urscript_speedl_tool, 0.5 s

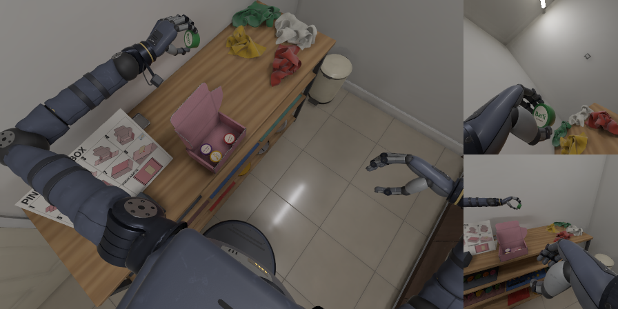R 349 550 140, -68 73 -2, -21 -17 96, 40, tips 15 19 124, 21 74 125, 4 75 126, -12 75 122, -27 77 110. L -155 502 586, 52 64 56, -47 77 -44, 47, tips 15 -16 124, 22 -77 125, 4 -79 126, -12 -72 121, -27 -75 109. Base. Camera 1749, -4 93 36, 100 4 0

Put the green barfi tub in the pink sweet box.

speedl(in_tool([0.000, 0.000, 0.000, 0.00, 0.00, 0.00]), a=5) # right
rq_move(147) # right
set_thumb([0.000, 0.000, 0.000]) # right
set_index([0.000, 0.000, 0.000]) # right
set_middle([0.000, 0.000, 0.000]) # right
set_ring([0.000, 0.000, 0.000]) # right
set_little([0.000, 0.000, 0.000]) # right
speedl(in_tool([0.035, -0.004, 0.006, -0.01, 0.01, -0.05]), a=5) # left
rq_move(170) # left
set_thumb([0.000, 0.000, 0.000]) # left
set_index([0.000, 0.000, 0.000]) # left
set_middle([0.000, 0.000, 0.000]) # left
set_ring([0.000, 0.000, 0.000]) # left
set_little([0.000, 0.000, 0.000]) # left
set_base([0.000, 0.000, 0.000])
